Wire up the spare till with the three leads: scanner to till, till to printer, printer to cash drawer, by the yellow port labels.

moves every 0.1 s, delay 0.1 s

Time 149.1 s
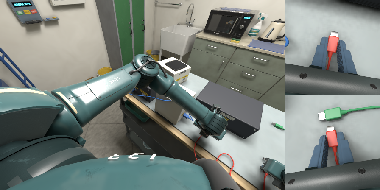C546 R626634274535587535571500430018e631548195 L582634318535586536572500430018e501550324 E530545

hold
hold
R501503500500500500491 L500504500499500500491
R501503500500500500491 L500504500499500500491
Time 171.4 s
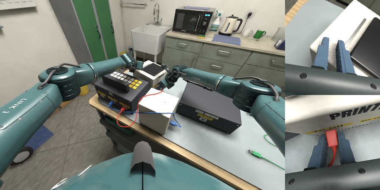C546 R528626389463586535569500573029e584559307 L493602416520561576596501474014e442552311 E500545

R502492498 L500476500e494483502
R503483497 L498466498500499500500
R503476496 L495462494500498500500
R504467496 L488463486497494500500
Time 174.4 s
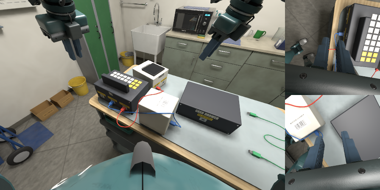C546 R557548344483596520576500565032e616520283 L441548343478596515557500582014e397507285 E500545

B495493503
B493490503
R501500500 B491487504
B488485506
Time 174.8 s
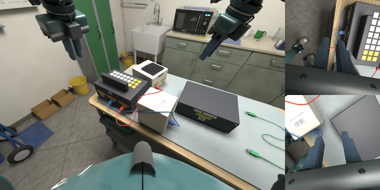C546 R557548344483596520576500565032e617520283 L441548343478596515557500582014e397507285 E500545

B487483507
L500500499 B485481507
B484479508
B482477509
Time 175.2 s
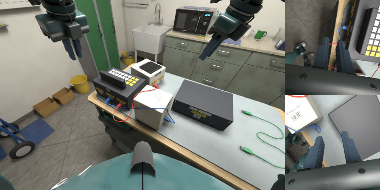C546 R557548344483596520576500565032e618520283 L441548343478596515557500582014e398507284 E500545

B481474510
B479472511
B478471511
B476469512
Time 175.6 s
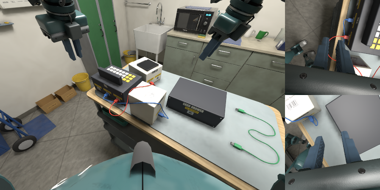C546 R557548344483596520576500565032e618520283 L441548343478596515557500582014e398507284 E500545

B475467513
B474466513
B474464513
B472463514
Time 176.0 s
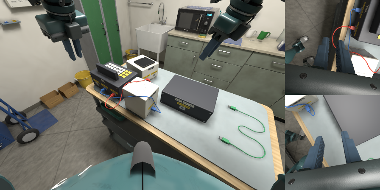C546 R557548344483596520576500565032e617520283 L441548343478596515557500582014e397507286 E500545

B471462515
B470461515
B470459515
B470459515
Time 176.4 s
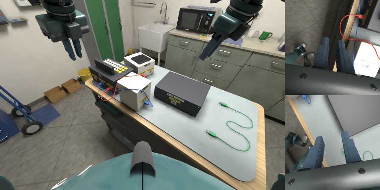C546 R557548344483596521576500565032e618520282 L441548343478596515557500582014e399507283 E500545

B470459516
B469459516
B469458516
B468458516
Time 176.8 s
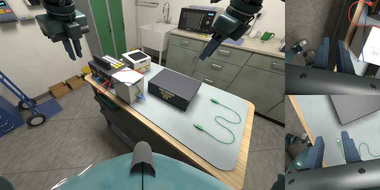C546 R557548344483596520576500565032e617520283 L441548343478596515557500582014e397507286 E500545

B469459516
B469458516
B469459516
B469459516
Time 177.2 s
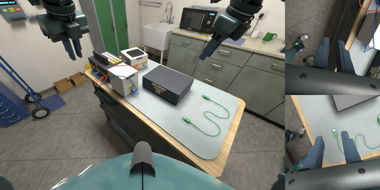C546 R557548344483596520576500565032e616520283 L441548343478596515557500582014e397507285 E500545

B470460515
B471461514
B472462514
B472463515
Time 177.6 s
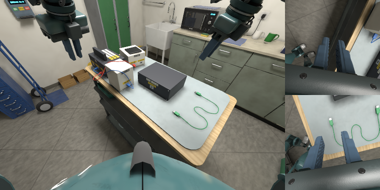C546 R557548344483596520576500565032e617520283 L441548343478596515557500582014e397507285 E500545

B473465514
B474466513
B476467512
B477469512
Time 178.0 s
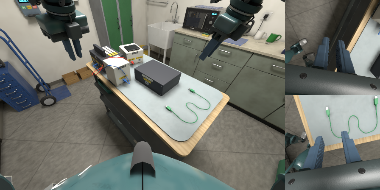C546 R557548344483596521576500565032e618520283 L441548343478596515557500582014e398507284 E500545

B478471511
B479473510
B481475510
B482477509
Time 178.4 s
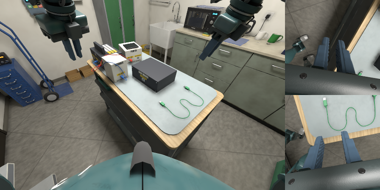C546 R557548344483596521576500565032e616520283 L441548343478596515557500582014e397507286 E500545

B484479508
B486481507
B488483507
B489485506
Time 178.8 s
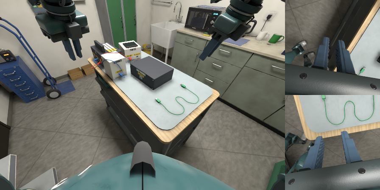C546 R557548344483596521576500565032e617520283 L441548343478596515557500582014e397507285 E500545

B491488504
B493491503
B495494503
B496496502
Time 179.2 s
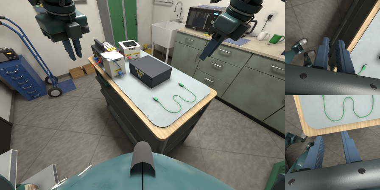C546 R557548344483596521576500565032e616520283 L441548343478596515557500582014e396507286 E500545

hold
hold
hold
hold
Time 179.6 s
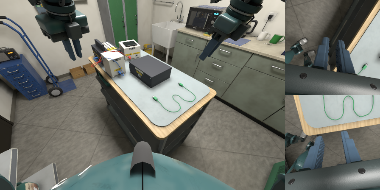C546 R557548344483596521576500565032e616520283 L441548343478596515557500582014e397507286 E500545

hold
hold
B500499500
B500496502
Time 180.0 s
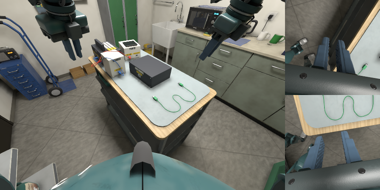C546 R557548344483596521576500565032e616520283 L441548343478596515557500582014e397507286 E500545

B501491504
B501485505
B501480507
B501475508
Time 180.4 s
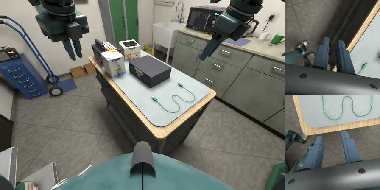C546 R557548344483596520576500565032e618520284 L441548343479596515557500582014e398507285 E500545

B502471510
B502468511
B503466513
B503464513
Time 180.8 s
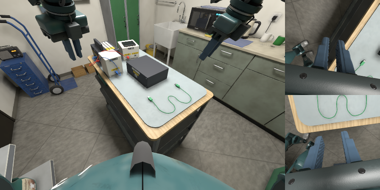C546 R557548344483596520576500565032e618520284 L441548343478596515557500582014e398507285 E500545

B503462513
B502462513
B502462514
B503464513
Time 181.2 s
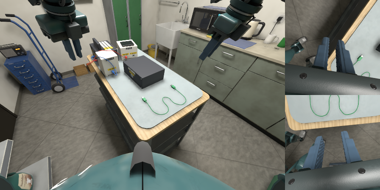C546 R557548344483596520576500565032e618520284 L441548343478596515557500582014e398507285 E500545

B503467512
B502470511
B501473510
B501476508
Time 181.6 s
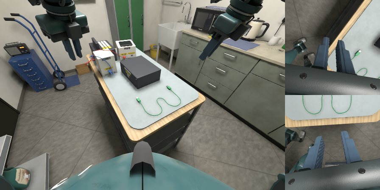C546 R557548344483596520576500565032e616520283 L441548343478596515557500582014e397507285 E500545

B501481506
B501486505
B501492503
hold
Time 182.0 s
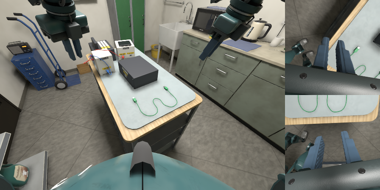C546 R557548344483596520576500565032e616520283 L441548343478596515557500582014e396507285 E500545

hold
R499499500
R500495500 L500495500
R500492502 L502491500
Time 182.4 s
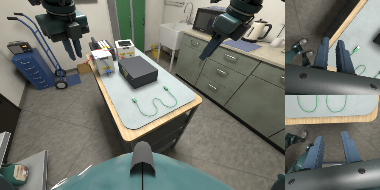C546 R557548344483596520576500565032e616520283 L441548343478596515557500582014e397507286 E500545

R498495507501501501500 L505493502501502501500
R496503513502502501500 L509501505501503501500
R495520521502503502500 L516515508501505502500
R493535528503503503510 L522528511502506503512
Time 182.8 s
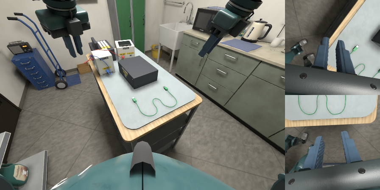C546 R555549350482596523578500563032e615520286 L445548345477596517560500580014e400507288 E500545

R493544531503504503500 L525537513503507503500
R492546531504504503515 L526541513503508503520
R492547531504504502500 L526543512503508503500
R492546530504504502500 L525543512503508503517
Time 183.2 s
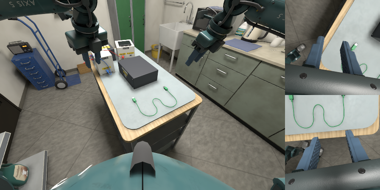C546 R552566361480594528581500559052e612528291 L455563349475594523568500573039e406512295 E500545

R492546531504504503500e490517512 L526543512503508502500
R492547531504504503500 L526542512503507502500
R492546531505504502500 L526541513503507502500e524514516
R492547531505504502500 L526543513503508503500
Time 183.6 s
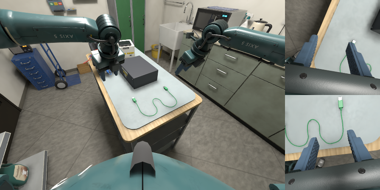C546 R549586374478592533584500554052e606536297 L466581354474592529576500566052e416519303 E500545

R493546531504504503500 L526542513503508502500
R493546531504504503500 L526543512504508502500
R493545530505504502500 L526542513504508502500
R493543528504504502500 L526542512504508502500
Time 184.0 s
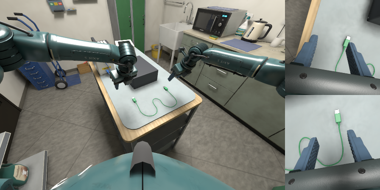C546 R545608388477588541587500549052e597547303 L478601361475589538584500555052e427528309 E500545

R494539522503503502500 L525542512503507502500
R496531515503502501500 L522539511503506501500
R498521508 L516534508503505501500
R500511503 L510526505502504501500
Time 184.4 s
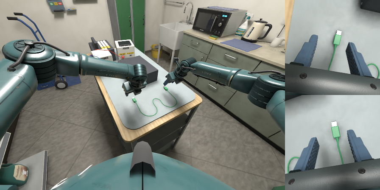C546 R544622394477587544589500546052e589555305 L487618365477587543588500547052e437539312 E500545

R500505501 L505518502501502500500
L502510501
hold
hold
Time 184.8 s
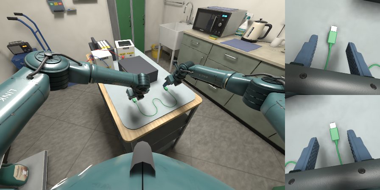C546 R544623395477587545589500546052e589556306 L489623366477587545589500545052e439542312 E500545

hold
R500501501500500500480 L499502501500500500480
R500503502 L499504502
R499508503 L498508504
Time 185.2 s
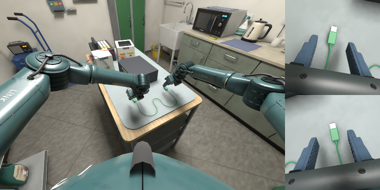C546 R544624395477587545589500546043e588556306 L488624366477587545589500545043e439543312 E500545

R499512504 L497511507500499500500
R499514505 L497514507e506506500
R499514505 L498514506
R500514503 L499514503
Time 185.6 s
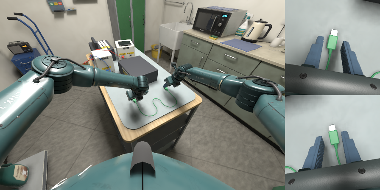C546 R543629397477587544589500546032e584559306 L487629369477587545589500546032e441545312 E500545

R499513501 L500513501
R500509500500500500500 L500509500
R500505500 L500505500
R500502500
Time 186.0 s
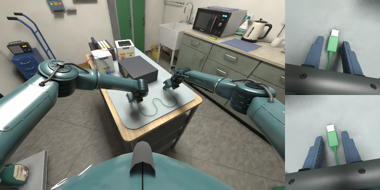C546 R543633397477587544589500546032e582562307 L487633369477587544589500546032e442548312 E500545

hold
hold
R500500500500500500485 L500500500500500500485
hold
hold
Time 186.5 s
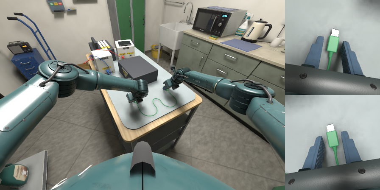C546 R543633397477587544589500546019e582562307 L487633369477587545589500546021e442548312 E500545

hold
R500501500 L500501500
R500503500 L500503500
R500506500 L500506500
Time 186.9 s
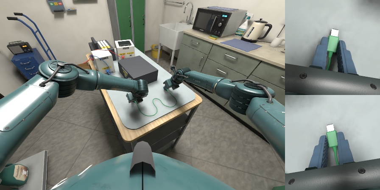C546 R543633397477587545589500546018e581562307 L487633369477586545589500546018e442548312 E500545

R500508500 L500508500
R500507500 L500507500
hold
hold
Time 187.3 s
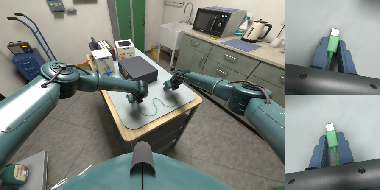C545 R543635398477586545589500546018e581563307 L487634369477586545589500546018e443549312 E500545

R500503500500500500491 L500505500499500500491
R500503500500500500491 L500505500499500500491
R500503501499500500491 L500505500499500499491
hold
hold
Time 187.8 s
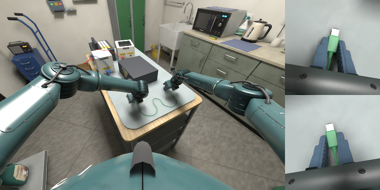C545 R543635398477587544589500546017e581563307 L487634369477586544589500546017e443549312 E500545

hold
R500497500 L500498500
R500489500 L500490500
R500473501 L500473501
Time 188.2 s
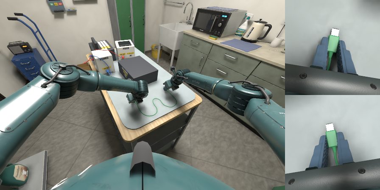C546 R543634397477587544589500546017e582562306 L487634369477587544589500546017e442548312 E500545

R501460500 L500458500
R500452499 L500449499
R500449499 L501446500
R500446500 L500444500
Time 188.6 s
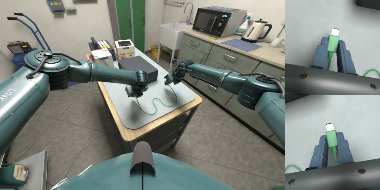C546 R543617397477587544589500546017e588552307 L487616369477587544589500546017e438537312 E500545

R500446500e508470500 L500444499e493467496
R500445499 L500444499e496467495
R500446499 L500444499
R500448497500498500500 L496447498
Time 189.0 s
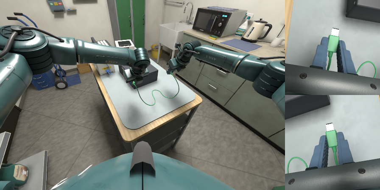C546 R543594397477587544589500546017e590540306 L487592369477587544589500546017e435523309 E500545

R501450493499496499500 L492449495499500500500
R501453484498491498500 L485452489498500499500
R501458474497486498500 L478456483496499498500
R502463465496481498500 L471459479495499497500
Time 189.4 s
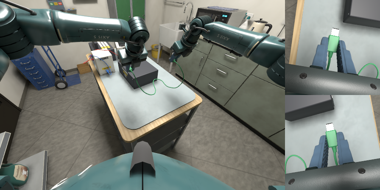C546 R544571391474588539583500556017e594531304 L481569364478589541588500547017e427513305 E500545

R502465459495478497500 L469461477494499497500
R503466456495476496500 L468462476494499497500
R503467455496475495500 L467462475494498498500
R504467455496475495500 L467462475494498498500
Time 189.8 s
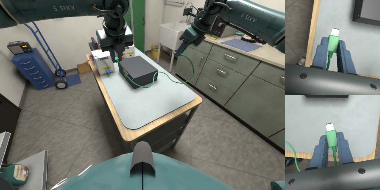C546 R545557373468591524559500581017e601526299 L468552354482593533588500548017e413507297 E500545

R504467456496476495500 L468463476494498497500e475487478
R504466457497476495500 L469464477494499497500
R505467456498476494500 L470467478495499497500
R505468457498476494500 L475480482496499498500
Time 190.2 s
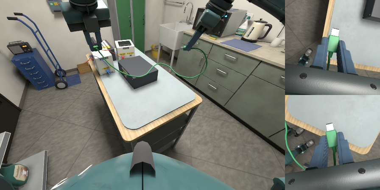C546 R547544357468594511532499595017e605520294 L456538345485595526587500550017e403503288 E500545

R504473460498478495500 L482495487497499499500
R504485469498482496500e505491492 L490505494
R503498478499487497500 L496509498499499500500
R502507488499493498500 L500508500499500500500
